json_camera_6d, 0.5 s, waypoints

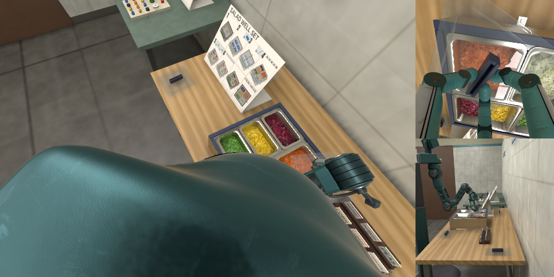R 374 125 591, 5 27 96, -99 10 3, 16, tips 0 -20 151, 13 7 150, -13 7 150. Base. Camera 781, 0 -41 -91
{"arm": {"position": [0.374, 0.125, 0.591], "rotation": [0.085, 0.958, -0.274, -0.995, 0.096, 0.028], "gripper": 0.016, "thumb": [0.000, -0.020, 0.151], "index": [0.013, 0.007, 0.150], "middle": [-0.013, 0.007, 0.150]}, "base": [0.000, 0.000, 0.000]}

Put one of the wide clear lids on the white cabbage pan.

{"arm": {"position": [0.374, 0.125, 0.590], "rotation": [0.085, 0.958, -0.273, -0.995, 0.096, 0.029], "gripper": 0.001, "thumb": [0.000, -0.007, 0.145], "index": [0.011, -0.001, 0.148], "middle": [-0.012, 0.000, 0.148]}, "base": [-0.118, -0.015, 0.271]}
